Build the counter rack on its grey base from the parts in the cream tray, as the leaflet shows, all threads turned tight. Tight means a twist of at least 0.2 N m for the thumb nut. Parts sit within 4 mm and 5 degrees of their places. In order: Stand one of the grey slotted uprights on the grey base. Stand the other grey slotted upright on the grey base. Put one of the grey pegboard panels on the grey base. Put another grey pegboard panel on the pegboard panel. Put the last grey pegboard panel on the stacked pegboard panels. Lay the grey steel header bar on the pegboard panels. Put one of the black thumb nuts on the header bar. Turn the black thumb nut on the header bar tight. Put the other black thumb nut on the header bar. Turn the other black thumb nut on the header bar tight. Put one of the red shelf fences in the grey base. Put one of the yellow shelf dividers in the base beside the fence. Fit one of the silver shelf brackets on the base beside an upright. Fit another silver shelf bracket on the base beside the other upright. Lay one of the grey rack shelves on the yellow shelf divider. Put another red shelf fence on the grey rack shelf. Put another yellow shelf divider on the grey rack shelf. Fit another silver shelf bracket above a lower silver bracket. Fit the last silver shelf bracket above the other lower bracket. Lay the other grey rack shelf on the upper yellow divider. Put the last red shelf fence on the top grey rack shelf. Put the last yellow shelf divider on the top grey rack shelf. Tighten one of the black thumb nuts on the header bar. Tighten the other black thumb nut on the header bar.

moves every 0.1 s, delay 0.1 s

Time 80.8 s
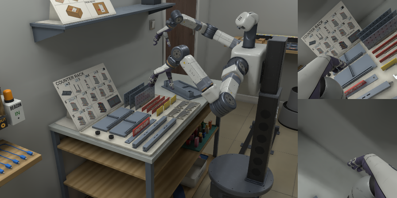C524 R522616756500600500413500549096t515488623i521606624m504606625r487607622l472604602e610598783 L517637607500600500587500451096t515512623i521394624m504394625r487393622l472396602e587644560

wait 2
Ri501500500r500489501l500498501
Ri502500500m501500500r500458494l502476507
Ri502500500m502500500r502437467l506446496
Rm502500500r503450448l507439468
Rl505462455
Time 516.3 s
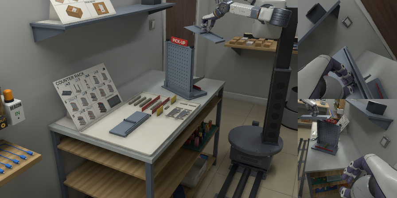C524 R658569898512591461412491454013t515533624i524561625m507561625r490540566l478539559e745564934 L596589736482597515563523426005t514462624i521441625m507441625r490457556l480462554e681559659

hold
L499503502499500499500
L496509504499499498500
L490520506498500497500
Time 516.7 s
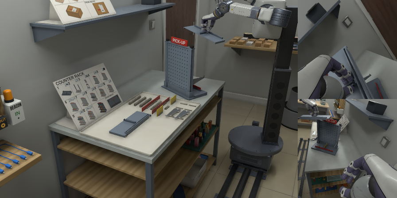C524 R658569898512591461412491454013t515533624i524561625m507561625r490540566l478539559e745564934 L595589736482597515563523426005t514462624i521441625m507441625r490457556l480462554e681559660

L485531508497500496500
L482542509496501496500
L480548510496502496500
L480551509496503497500
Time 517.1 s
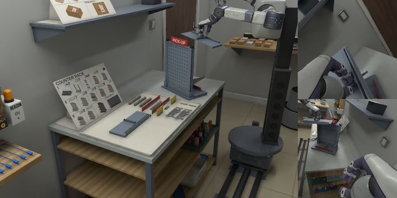C524 R658569898512591461412491454013t515533624i524561625m507561625r490540566l478539559e745564934 L590601739487599511564517425005t514462624i521441625m507441625r490457556l480462554e672563661

L480551509496503497500
L481552508496504497500
L481551509496504498500
L481550508496504498500
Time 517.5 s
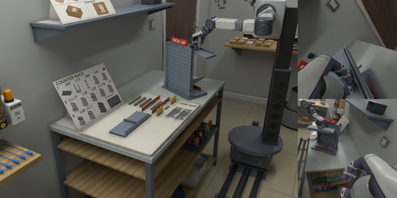C524 R658569898512591461412491454013t515533624i524561625m507561625r490540566l478539559e745564934 L582624743493600506560509421005t514462624i521441625m507441625r490457556l480462554e658575667

L482547508497503498500
L484542506497503499500
L486537506497503499500e483516514
L488531504
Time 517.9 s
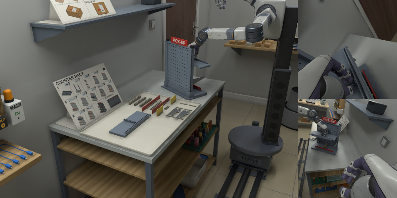C524 R657569898512591461412491454013t515533624i524561625m507561625r490540566l478539559e745564934 L576640745496600502557504418005t514462624i521441625m507441625r490457556l480462554e652582672

L489525503499501500500
L491521500499501500500
L492517499
L494511498
